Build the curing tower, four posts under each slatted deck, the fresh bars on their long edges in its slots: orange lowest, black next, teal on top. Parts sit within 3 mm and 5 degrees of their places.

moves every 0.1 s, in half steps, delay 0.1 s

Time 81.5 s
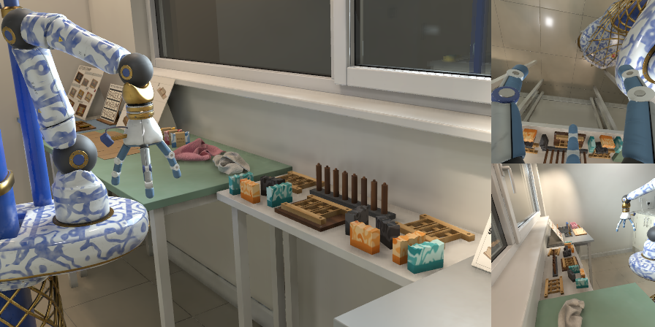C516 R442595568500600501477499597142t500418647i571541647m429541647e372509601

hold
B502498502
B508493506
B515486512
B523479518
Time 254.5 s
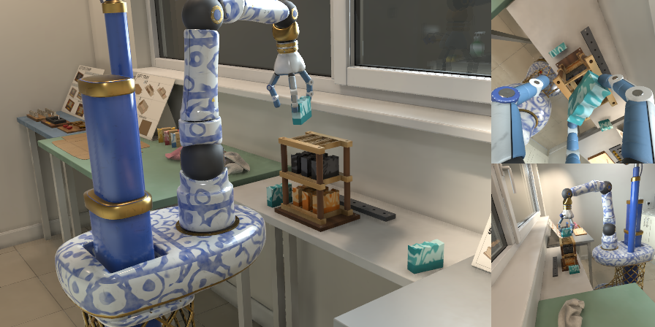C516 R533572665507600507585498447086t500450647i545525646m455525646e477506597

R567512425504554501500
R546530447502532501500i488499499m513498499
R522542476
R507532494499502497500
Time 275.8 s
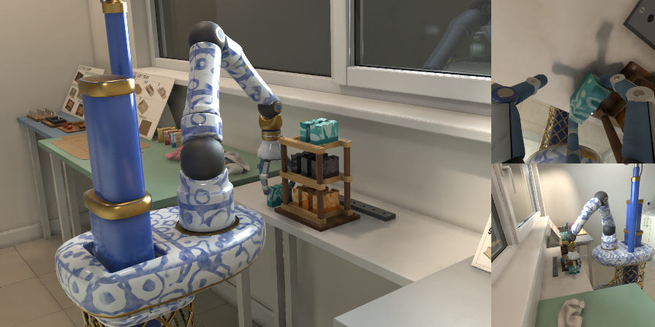C516 R515641688499600500557500418094t500446647i548527647m452528647e475523643

Rt500517498i479488497m521488497
Rt500515498i481489497
Rt500497500i498502500m502502500
Rt500491501i499504500m501504500
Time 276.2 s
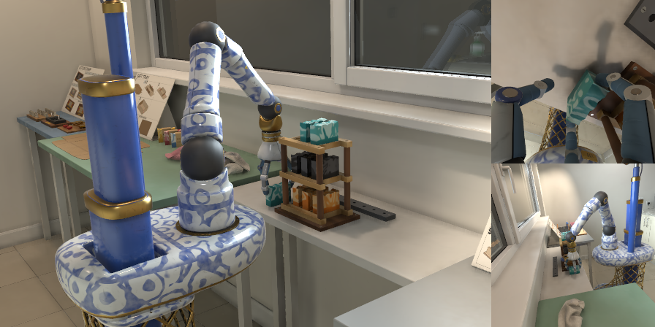C516 R515641688499600500557500418076t500460645i545520646m455520646e475524644

hold
Ri497504500m504504500
Ri496503500
Rm505502500
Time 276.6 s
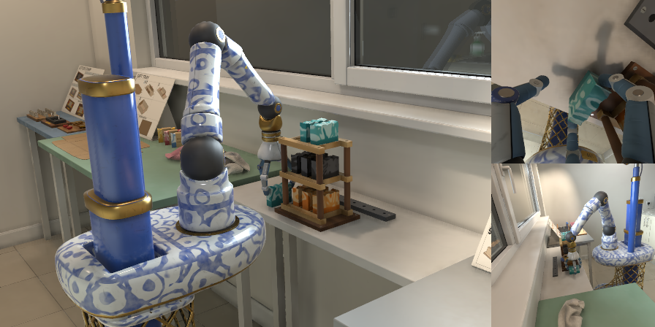C516 R515641688499600500557500418087t500450646i546525646m454525647e475523643

R500494500i495501500m505501500
R500474500i494500500m506500500
R500448500m506499500
R502416501501500498500
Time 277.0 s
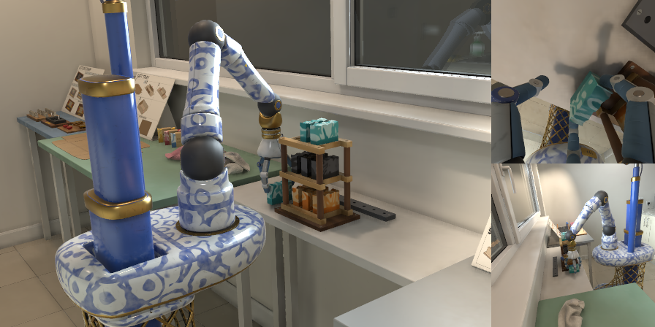C516 R515638688499600500557501418088t500450646i546527647m454528647e475523642

R501394503503500497500i493498500m507498499
R502382501503500497500m507497499
R503376497501500496500i492497500
R506376496500500494500m508497499
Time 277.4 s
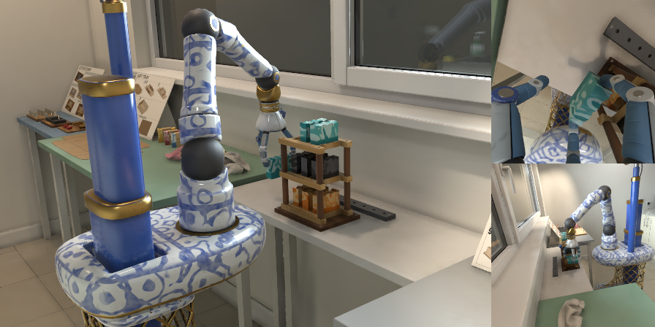C516 R515615688501600503557502418088t500450646i546527647m455526646e473515630

R507376492502500494500i491497500m508498500
R514376486502500494500
R521378478501500496500i490498499m509498500
R534392462500500496500i490498499
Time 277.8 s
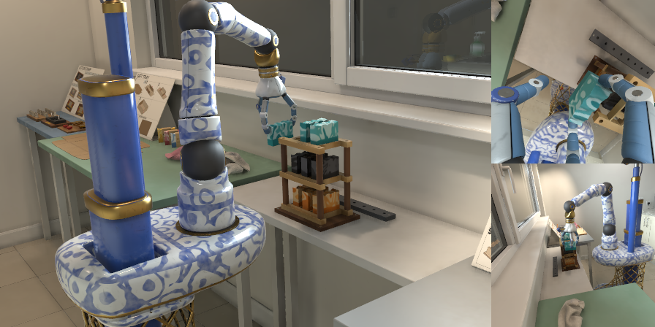C516 R518589686506600505557501418087t500450646i545525647m454526647e473509616

R547410445500500494500
R560446427502500494500i490498499m511498499
R564482422501500496500
R547518445
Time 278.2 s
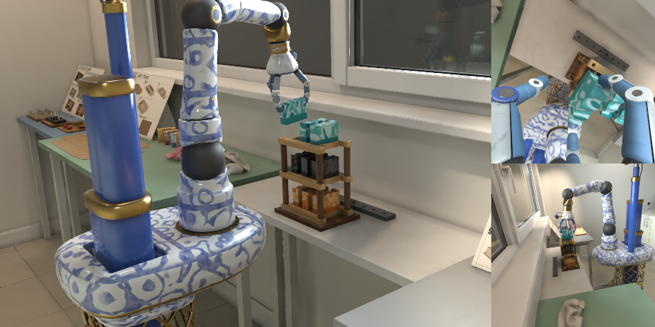C516 R527573676509599507557501418086t500450646i545525647m454525647e476507604

R521536478i489498499m512498499
R506532496
R501516498m513498499
hold
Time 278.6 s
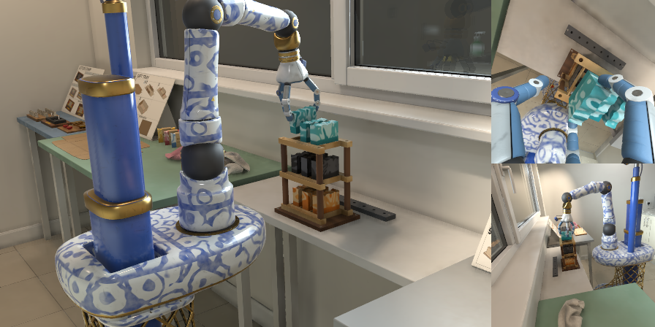C516 R534579668510599507557500418086t500450646i545525647m454525646e477507601

Ri488498499
R499500502m514498499
hold
Ri487498499
Rm515498499
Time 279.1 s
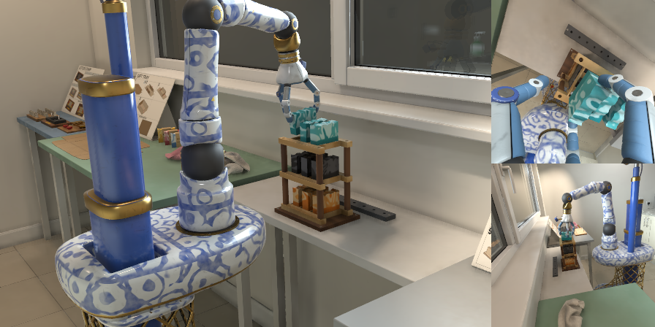C516 R533580668510599507557500418086t500450646i545525647m455525647e477507601

hold
Ri487498498
R501500498i486498498m516498499
R501508498499500497500
R501516498498498495500
R500518500m516498498
R500516500498500499500i485498498m517498498
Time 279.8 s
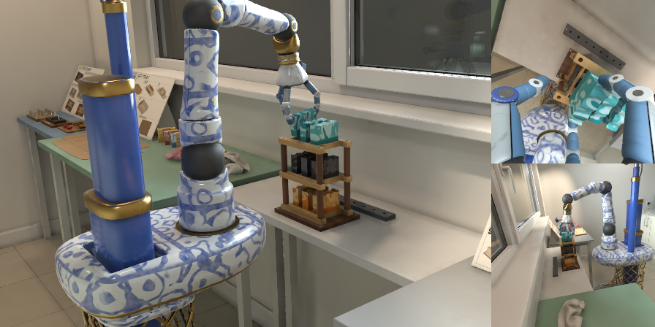C516 R534581668511599506558499418086t500450646i545525646m455525647e477507601

R499510497
R499504497497500503500i484497498
R500502500493500508500i484497499m517498498
R505504504491500512500
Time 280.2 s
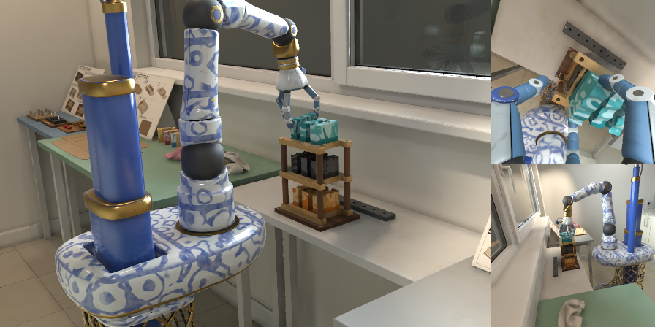C516 R533584668511599505558498418086t500450646i545525646m455525647e477507602

R509506505491500512500i483497499m518498498
R507504503495500509500
R504502501498500506500i482497498
hold
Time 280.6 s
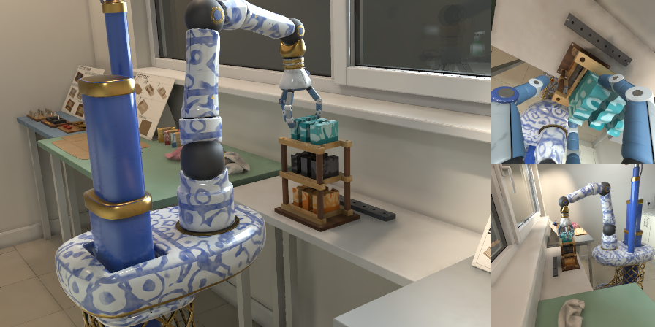C516 R534585669503600499558498418086t500450646i545525647m456525647e477508611

hold
Ri481497498m519497497
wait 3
R500498500498502499500i480497497
R500500500
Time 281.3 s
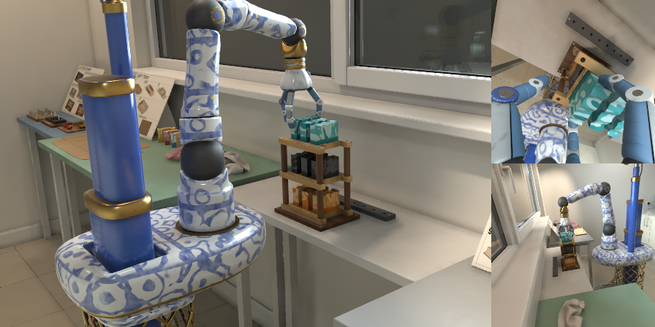C516 R534585669502600499558498419086t500450646i545525647m456525647e478508612

R500504500t500497500i482498498m516499498
Rt500491500i488502499m511502499
Rt500486500i494505501m505506501
Rt500487500i498507501m501508501
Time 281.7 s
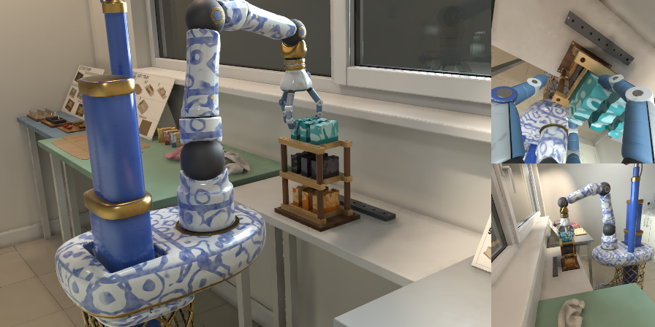C516 R534586669502600498557497418090t500445647i545526646m455527646e478509612

Ri500507501m499507501
Ri502505501m498505501
Ri503505500m497505500
Ri504505500m496505500
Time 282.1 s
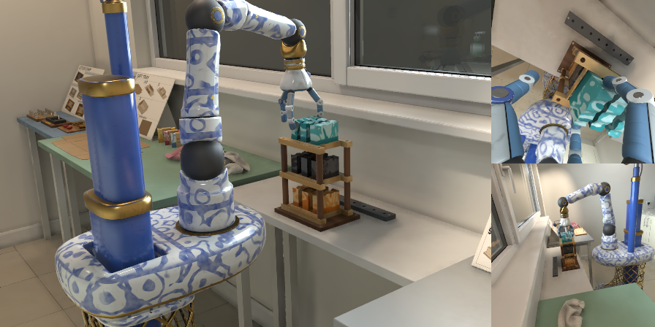C516 R534586669502600498557497418106t500434646i547534648m453534648e478509612

Ri508500499m492499499
Ri508497499m492497499
Ri507496499
Rm497498499
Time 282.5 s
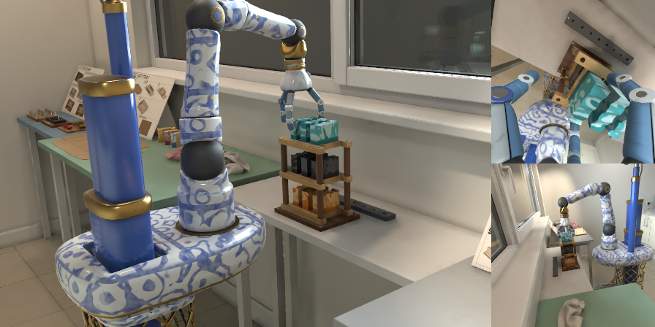C516 R534586669502600498557497418114t500434646i555534647m445534647e478509612

R500496500
R500474500
R501448496
R502428473502500501500
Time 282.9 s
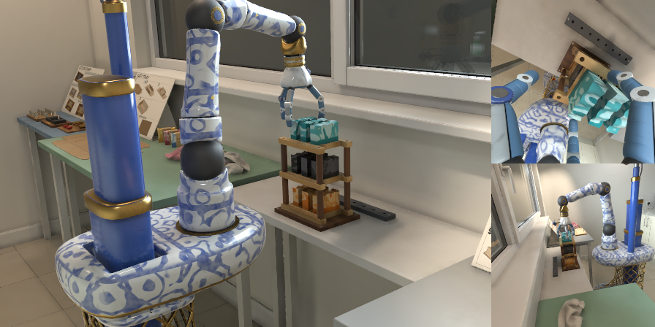C516 R534584669502600498557497418115t500434646i557533647m443533646e478508612

R506420446
R507440415501500503500
R509470392
R510492380499500504500e508500391
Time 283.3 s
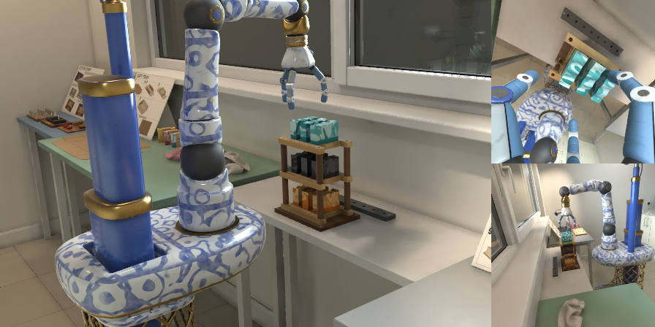C516 R536569658502600500557499418116t500434646i557533647m443533646e478506600

R509502381499500504500
R508506400
R507504421499500502500
R502502456
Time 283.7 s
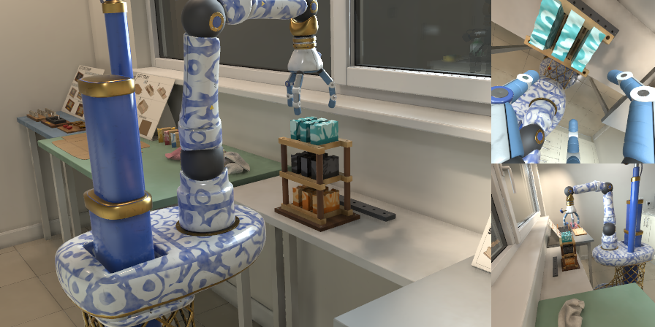C516 R538568634500600501557500418116t500434646i557533647m443533646e479507578

hold
hold
hold
hold
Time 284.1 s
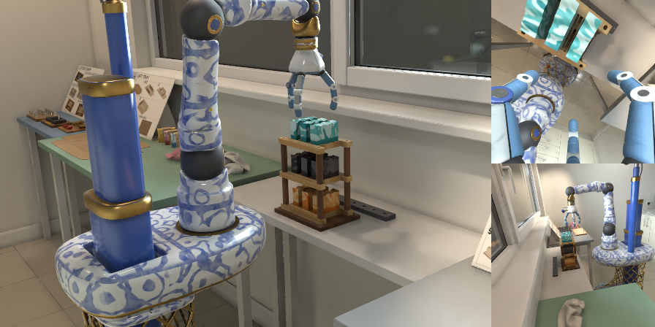C516 R538568629500600500557500418116t500434646i557533647m443533646e479508574

hold
R500500500
hold
hold
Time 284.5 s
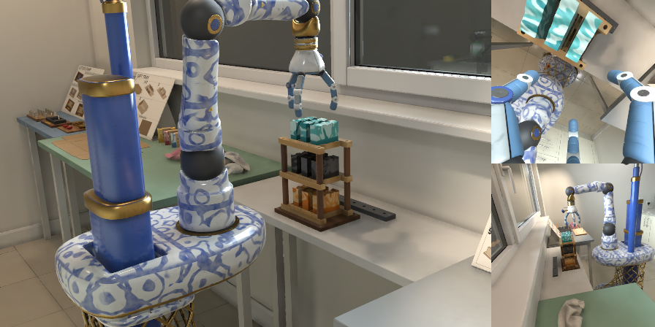C516 R538568629500600500557500418116t500434646i557533647m443533646e479508574

hold
hold
hold
hold
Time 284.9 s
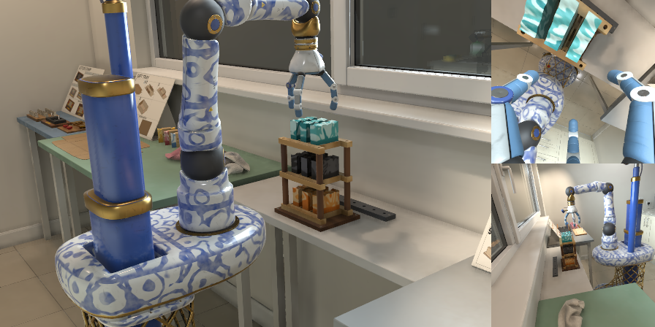C516 R538568629500600500557500418116t500434646i557533647m443533646e479508574

done
